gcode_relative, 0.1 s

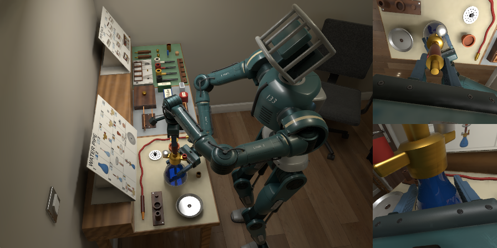R 507 32 94, 86 49 -17, 49 -87 1, 76. L 498 27 282, -1 0 -100, -15 -99 0, 33. Base. Camera 563 926 1291, -9 -70 -71, -99 13 0

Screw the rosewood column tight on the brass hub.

T1 G91 G1 X0.0 Y0.0 Z0.0 A0.0 B0.0 C0.0 S67.8
T2 G91 G1 X0.0 Y0.0 Z1.5 A0.2 B-0.1 C0.3 S0.3
